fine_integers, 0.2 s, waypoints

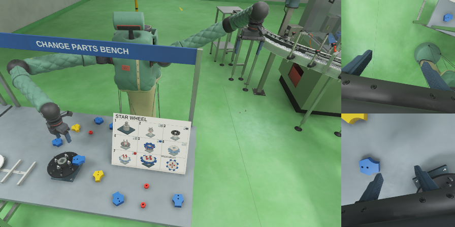R 774 -278 96, 0 0 -100, 34 94 0, 70. L 418 739 514, 0 0 -100, 0 -100 0, 110. Base. Camera 1503 353 970, -75 -2 -66, -5 100 3
77398,-27811,9589,-5402,-30947,-15,7018,41827,73854,51408,31388,-3,-11,11000,0,0,0

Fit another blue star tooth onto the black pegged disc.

75833,-32588,8176,-8077,-30353,-2,7018,41826,73807,51430,31389,-2,-23,11000,-5,-5,0
